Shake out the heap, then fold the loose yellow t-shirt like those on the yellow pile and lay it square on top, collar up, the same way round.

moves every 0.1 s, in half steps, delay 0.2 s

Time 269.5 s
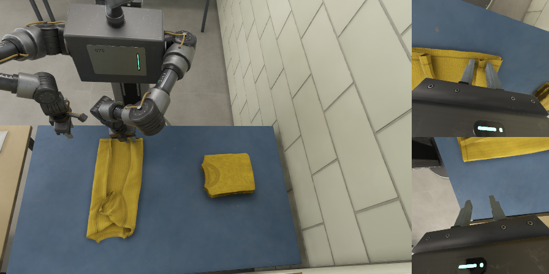C561 R402775385500600500518500402039e350675375 L458814399526596503596473509026e484713375

L475500495499500513500
L475500495499500513500
L478502496499500513500
L481500496498500511500
L484500499498500511500
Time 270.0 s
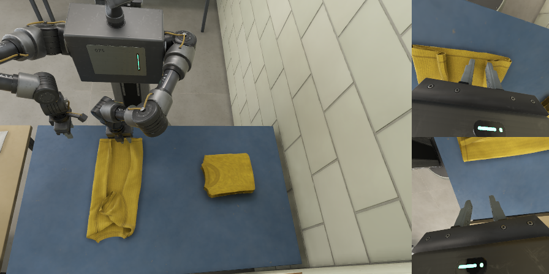C561 R402775385500600500518500402039e350675375 L452814398516599502598484509026e487713375

L489498498498500511503
L494494499500496510500
L499488498500490507504
L504480499499488506500
L508470502499488506500
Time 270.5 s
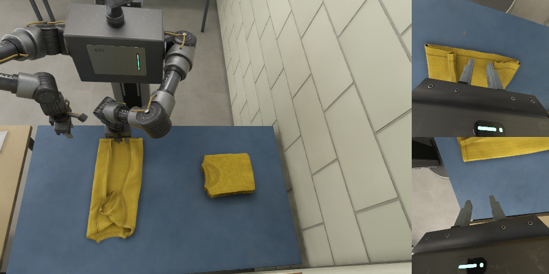C561 R402775385500600500518500402039e350675375 L449814397507600501599493510029e491714374

L511460502499488506500
L514454503501486504504
L517450503499488503500
L518452502499488503500e526454502
L513466501499492503500
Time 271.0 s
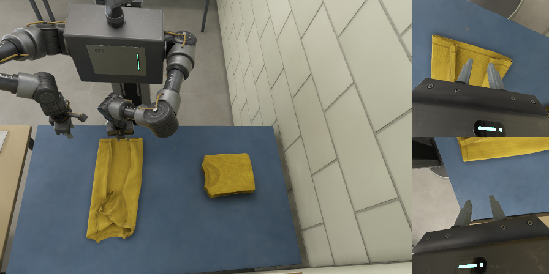C561 R402775385500600500518500402039e350675375 L451805397502600501598498521034e497708373

hold
hold
hold
hold
R511518502499502498500 L508502504498484501500
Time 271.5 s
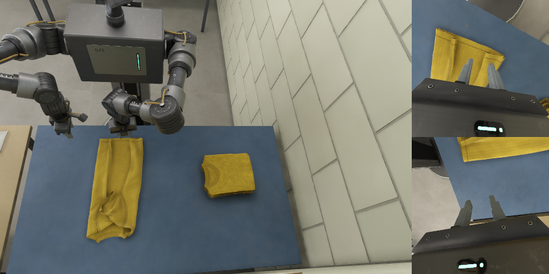C561 R402775385500600500518500402039e350675374 L453799398500600500596500526034e501702373

R524538503496504498500 L516504506499470503500
R531548503496504498500 L522508507499462503500
R534546503496504498500 L522508507499460503500
R529542504497506495500 L520508508499460503500
R526540506497506495497 L517508508499460503500
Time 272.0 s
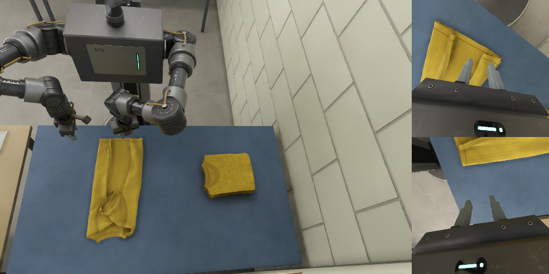C561 R405781386501600499516498401039e355680370 L456800399499600500591501542034e504703372

R526540506497504495500 L517508508498462501500
R526540506495504496500 L517510508498462501500
R525536505496504498500 L517510508499462503500
R526534506498504497500e538530488 L516510506499460503500
R526532509498504497500 L515510504499460503500
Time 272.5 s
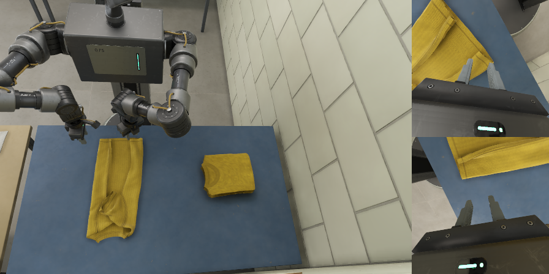C561 R412792387505600495511495401036e365690364 L460802400497600498571503570034e508706372

R523532516 L513510505499462503500
R522530519 L511512505499462503500
R523530523 L511512505499462503500
R524528527 L509512503499460503500e500506500
R522526529 L508512504498460501503
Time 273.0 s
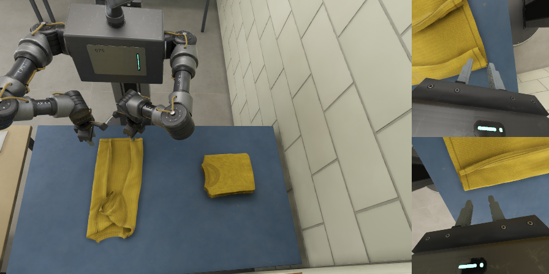C561 R419800390506600494509493401036e375698361 L464805402495600496542505590034e511709372

R521524527 L507512503498462501500
R517524525 L504512502499462503500
R514524520 L504514502499460503500
R510522515 L502514503499462503500
R504522509 L499514503500478500500
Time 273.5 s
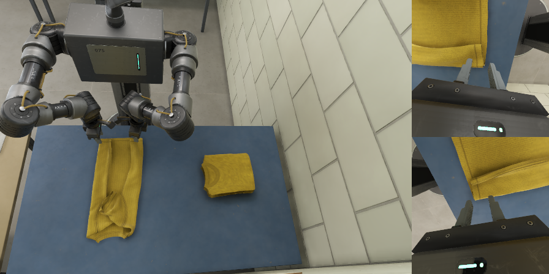C561 R424807396506600494509493401036e388706360 L466808402495600494509507599037e511712372

R500520507 L498514501500492500500
R501518504 L498516501
R502518503 L501518502
R502518503 L502518503
R499516503 L501518502
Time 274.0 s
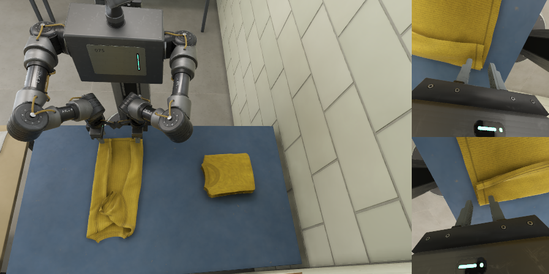C561 R425813399506600494509493401036e391712360 L466812403495600493491507599037e510716372

R499514503 L498520501
R500514500500500500495 L498520501500500500494
R501508497 L501512497
R501504494500500500494 L501504494500500500489
R501504494 L501502494
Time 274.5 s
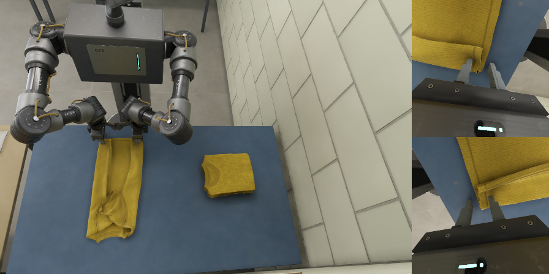C561 R426817399506600494509493401031e392717360 L466817403495600493491507599037e510721372

R501502494500500500495 L501504494500500500493
R500504493 L500504493
R501502494503500501494 L501502494503500501495
R502502492 L502502492
R500504493500500500495 L500504493500500500495
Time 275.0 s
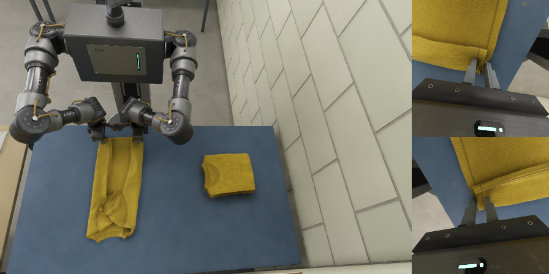C561 R426817398506600493509492401020e391716360 L466817402495600492491508599019e511721372

R500502493 L500504493
R501504494500500500497 L501504494500500500497
R502504492 L502504492
R502502492 L502504492
R500504493
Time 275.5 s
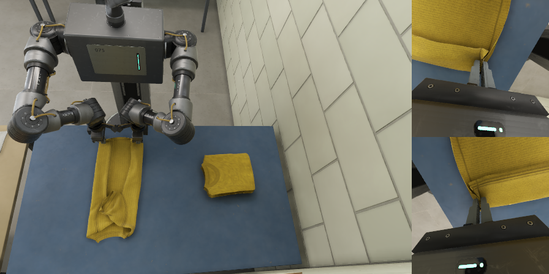C561 R426817397506600493509493401005e389716360 L466816400496600492491507599006e512721372

hold
L501504497500500500496
hold
hold
hold
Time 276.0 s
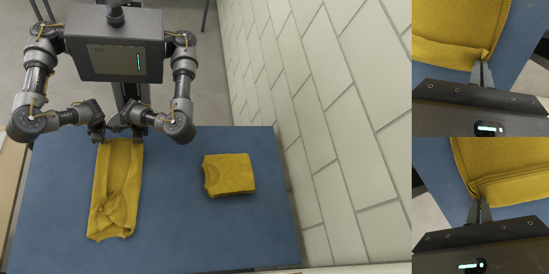C561 R426816396506600494509493401005e388716360 L467816400496600493491507599003e513720372

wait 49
R500494493 L500494493
R500484490 L499484488501500502500
R501476487501500497500e487470499 L501476484
R501472484501500497495 L501474484499500503500
R502470482 L503472483
R502470482 L502470482e517464503
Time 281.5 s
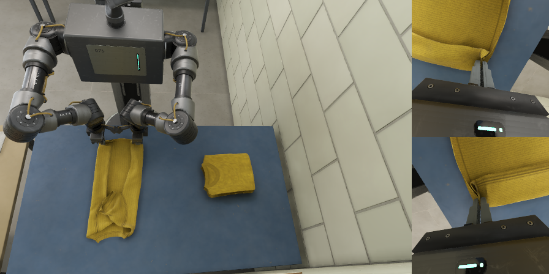C561 R426815395506600494509493401004e387713360 L466814398495600493491507599003e515718372

R501470477501500497500 L501468477501500502500
R502468474 L502466474
R503464469 L501464470
R503462466 L503464466501500502500
R504462463502500499500 L504462463
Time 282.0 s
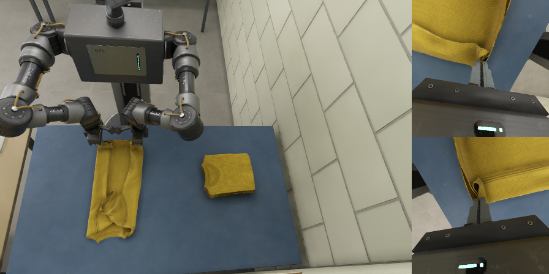C561 R427807390508599494508493401003e381704360 L467807393493600493491507599003e520709372

R504462463 L503462462501500502500
R503462462502500499500 L503462462501500502500
R501462463502500499500 L501462463
R501464463502500499500 L504462463501500502500
R504464463502500499500 L502464464503500501500
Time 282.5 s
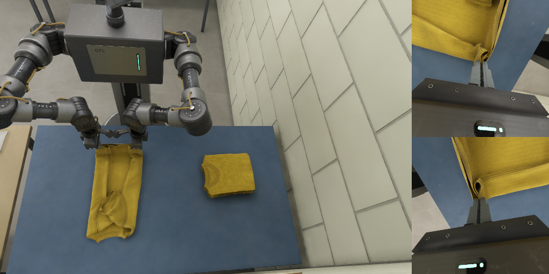C561 R427797381509599495509494401003e374695362 L468797384492600494491506599003e526701374

R504464463504500499500e482468510 L502464464504500502500
R502464464 L502464464
R501464463504500499500 L504466463504500502500
R501466463 L503466462
R501466463504500499500 L501464463504500502500e504472509
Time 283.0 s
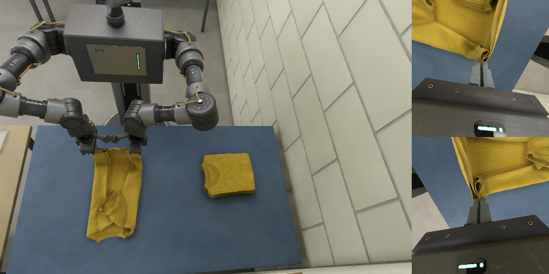C561 R428787370510600498509497400003e368688364 L468787374491599496491503600003e531695376

R503468466504500499500 L501466466504500502500
R503478479 L501480477
R502492492 L502492492
hold
hold
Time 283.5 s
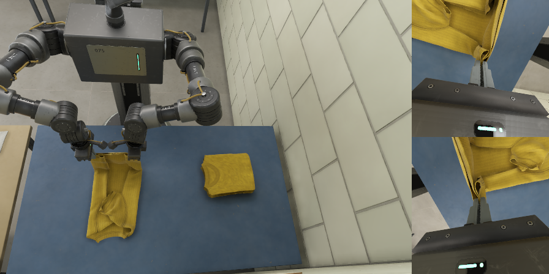C561 R428779362510599501509500400003e366683366 L468779366489599499491500600003e533689378

hold
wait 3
B503500500
B513500500
B527500500
B542500500
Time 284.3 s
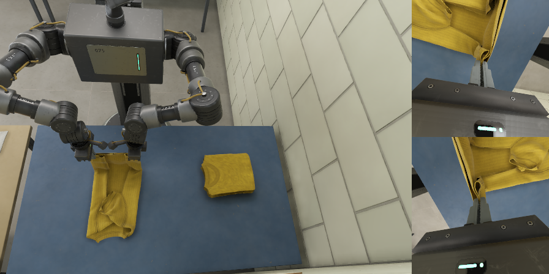C561 R428779361510599501509500400003e366683366 L469779365489599499491500600003e533689377

B551500500
B554500500
R500500500502500499500 B550500500
R499496506 B540500500
B527500500
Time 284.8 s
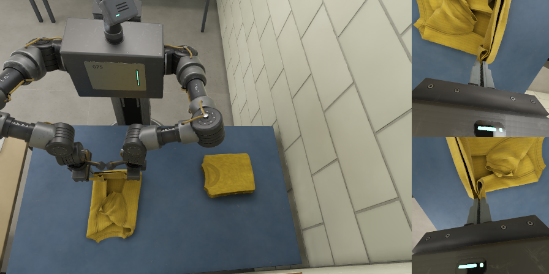C561 R430779338510599501509500400003e368684344 L471779342489599499491500600003e535689355

hold
hold
hold
hold
hold
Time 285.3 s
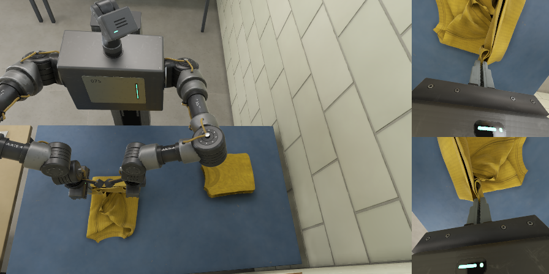C561 R431779326511599502509501400003e368684332 L472779330489599499491500600003e536689343

hold
hold
hold
R501488494503500501500 L501488494503500501500
R502480482 L502480482504500499500
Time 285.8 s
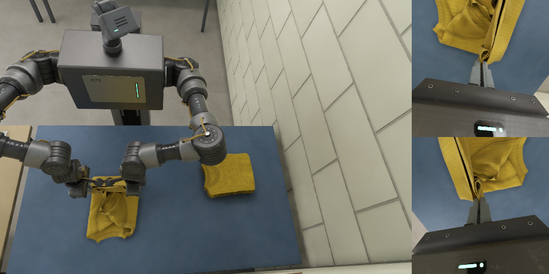C561 R431779327511599501509500400003e368684332 L472779330489599499491500600003e536689343

R501480473506500501500 L502480472507500500500
R501484473506500501500 L501486473507500500500
R501488473506500501500 L502488474506500501500
R501492473506500501500 L502490474506500501500
R501496473507500500500 L502494472506500501500
